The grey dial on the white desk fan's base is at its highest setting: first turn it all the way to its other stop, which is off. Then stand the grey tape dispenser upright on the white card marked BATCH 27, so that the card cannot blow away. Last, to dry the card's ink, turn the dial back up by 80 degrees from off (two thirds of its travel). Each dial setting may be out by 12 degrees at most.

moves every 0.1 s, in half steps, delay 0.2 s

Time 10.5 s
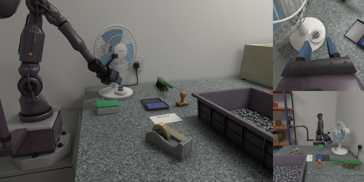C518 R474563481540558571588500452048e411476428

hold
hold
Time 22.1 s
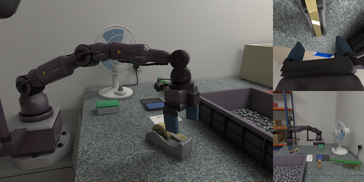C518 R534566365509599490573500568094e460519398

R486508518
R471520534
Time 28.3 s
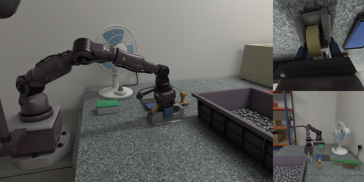C518 R532585424514599504471500596077e458515397

R500492500
R500470500
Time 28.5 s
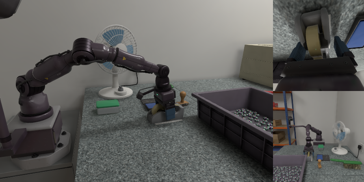C518 R532585424514599504471500596086e458515397

R498444501
R495424504500500503500e488478504
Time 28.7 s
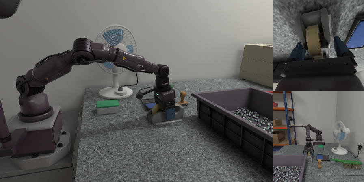C518 R532583424514599504471500596086e457514397

R488422517496504508500e494482512
R473444540493510518500
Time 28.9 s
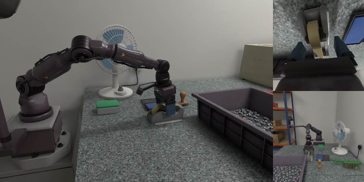C518 R532576424513599504471500596086e456511397

R462470559494516525500
R456488565493518528500
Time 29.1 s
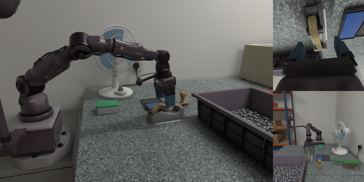C518 R529567429507600502474500597086e456510400

R455496566494518529462
R456498568497518530500
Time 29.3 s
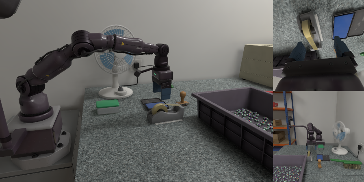C518 R525565434499600500480500598086e457510406

R456498568497518530500
R456498568497518530500
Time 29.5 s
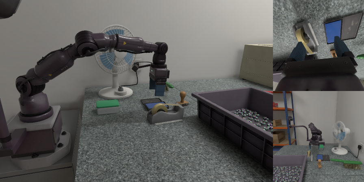C518 R520565442488599498487500599076e459511411

R456498568499518528500
R456496568500516527500
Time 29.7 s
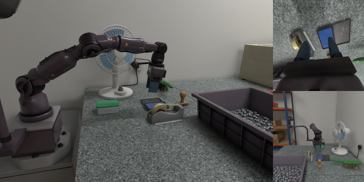C518 R515565449477597498494500600048e461513416

R456496568502516529500
R457496570503518530500
